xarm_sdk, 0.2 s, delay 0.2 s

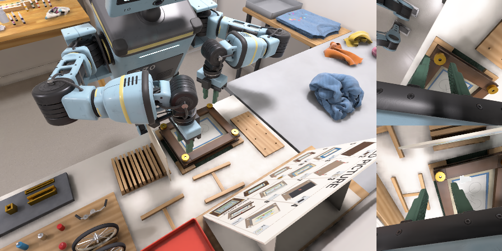R 531 -101 137, -1 0 -100, -100 1 1, 44. L 356 123 92, 0 1 -100, 94 33 0, 35. Base. Camera 903 -303 706, -57 33 -75, 52 86 -1
right.set_servo_cartesian([531.2, -100.6, 136.9, 179.6, 0.3, -90.4])
right.set_gripper_position(339)
left.set_servo_cartesian([355.7, 123.0, 92.1, -180.0, -0.3, 109.3])
left.set_gripper_position(273)
base.move(0.0, 0.0, 0.0)

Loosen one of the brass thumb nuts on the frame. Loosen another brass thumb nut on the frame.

right.set_servo_cartesian([531.5, -100.7, 96.8, 179.7, 0.3, -89.6])
right.set_gripper_position(267)
left.set_servo_cartesian([355.7, 123.0, 92.0, -180.0, -0.4, 109.3])
base.move(-0.2, 0.3, 0.0)
